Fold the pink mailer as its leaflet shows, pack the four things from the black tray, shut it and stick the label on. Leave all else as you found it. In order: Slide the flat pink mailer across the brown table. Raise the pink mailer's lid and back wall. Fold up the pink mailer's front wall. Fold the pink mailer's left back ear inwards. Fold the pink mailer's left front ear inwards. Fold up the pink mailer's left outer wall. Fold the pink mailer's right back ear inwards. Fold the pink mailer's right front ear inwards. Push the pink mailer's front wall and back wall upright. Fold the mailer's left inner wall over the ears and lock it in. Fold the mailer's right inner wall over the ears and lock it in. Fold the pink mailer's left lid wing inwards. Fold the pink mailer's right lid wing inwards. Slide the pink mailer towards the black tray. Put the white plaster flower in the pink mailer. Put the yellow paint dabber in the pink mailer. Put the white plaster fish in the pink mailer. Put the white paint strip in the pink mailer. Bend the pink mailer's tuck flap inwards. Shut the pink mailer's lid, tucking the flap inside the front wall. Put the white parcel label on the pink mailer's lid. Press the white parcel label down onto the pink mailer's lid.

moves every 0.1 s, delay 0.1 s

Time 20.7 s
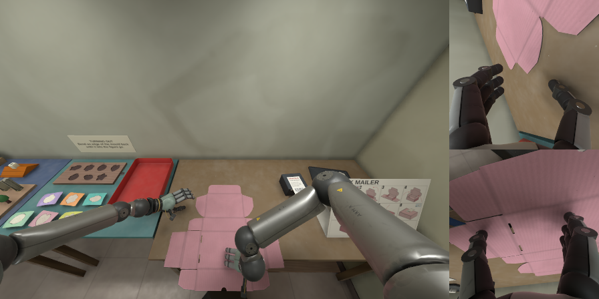C541 R519693289501597526401497513126t500424645i523574647m500574647r477574647e576590310 L447684356567556549455583467078t500552646i523456647m500456647r477456647e372593267 E500541

R502507499 Lt500499500i500502500m500502500r500502500
R502505499 Lt500490499i500507499m500507499r500507499
R501505499 Lt500500499i500501500m500501500r500501500
R501505500i500498501 Lt500497500
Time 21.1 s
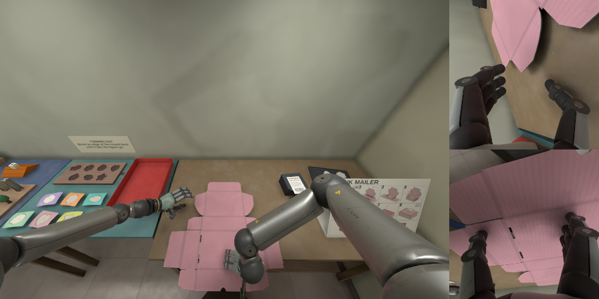C541 R519695289500597526401496514126t500424645i523576646m500574647r477574647e575592309 L447683357567554551457584467066t500544645i523461646m500461646r477461646e372594267 E500541

R501505500i500497501 Lt500499500
R502506500
hold
Rt500501501 L501500500
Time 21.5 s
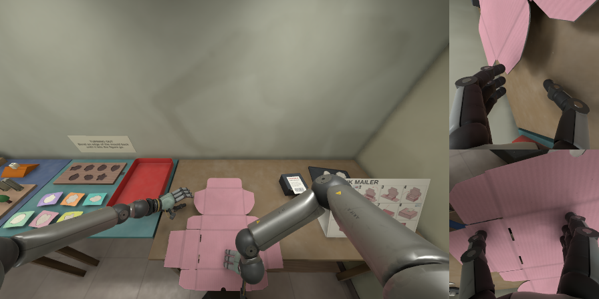C541 R519696289499596526401496513126t500424644i523575646m500574646r477574647e576592309 L447683357567554551457584467066t500543645i523460647m500460647r477460647e372594267 E500541

R501506500i500497502
hold
Rt500502501i500497502
Ri500497501
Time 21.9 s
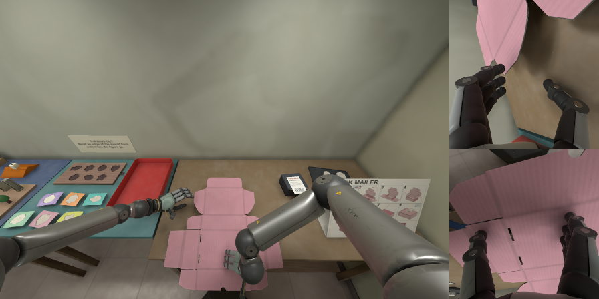C541 R519696289499596526401496513126t500423645i523575647m500574647r477574647e576592309 L447683357567554551457584467066t500543645i523460647m500460647r477460647e372595267 E500541

L502499500
Ri500496501 L502499501
Rt500503501
hold
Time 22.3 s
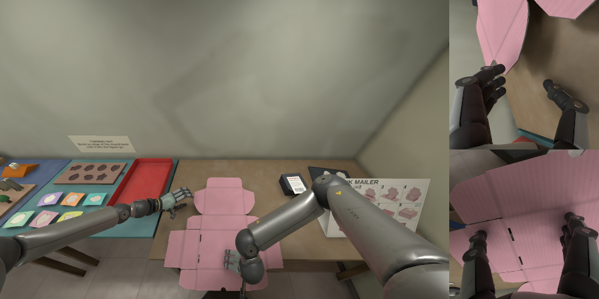C541 R519695289499596526401496513126t500423645i523575646m500574647r477574647e576592309 L447683357567554551457584467066t500543645i523460647m500460647r477460647e373595267 E500541

hold
L513499506
L524499512
Rt500504501 L529499515500501500500
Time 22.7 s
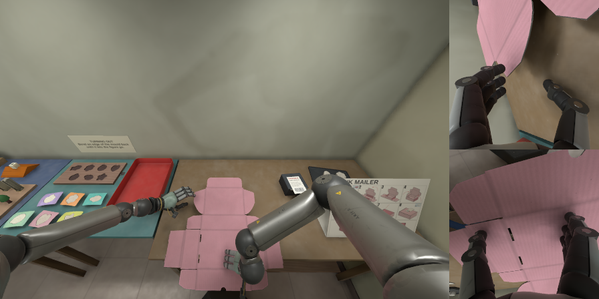C541 R519696289499596526401496513126t500423644i523575646m500574647r477574647e576592309 L451683360567554551457584467066t500543645i523460647m500460647r477460647e374595268 E500541

Rm500501500 L527500515
Ri500495502 L527500515
Rt500504502 L528499515e518506518
L527500514
